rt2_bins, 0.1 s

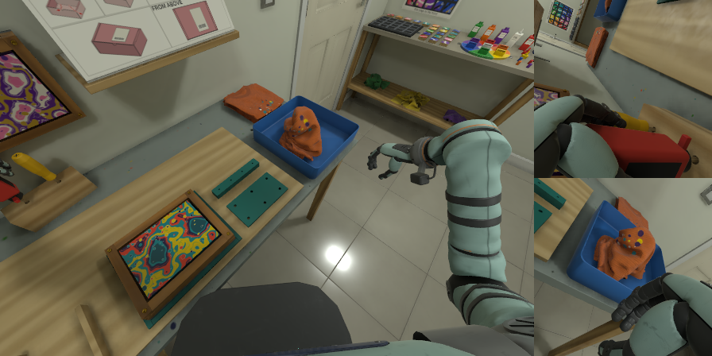R 422 -333 155, 0 0 -100, 94 34 0, 21, tips 13 23 105, 18 57 105, 4 56 105. L 448 642 178, 24 19 -95, -60 80 1, 69, tips 13 1 105, 18 -80 105, 3 -80 105. Base. Camera 127 -5 573, 58 -6 -82, -8 -100 1

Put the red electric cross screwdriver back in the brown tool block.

0 128 128 128 128 128 128 187 128 128 128 128 128 128 128 128 128 128 128 134 128 128 128 38 128 128 128 128 128 128 128 128 128 128 128 128
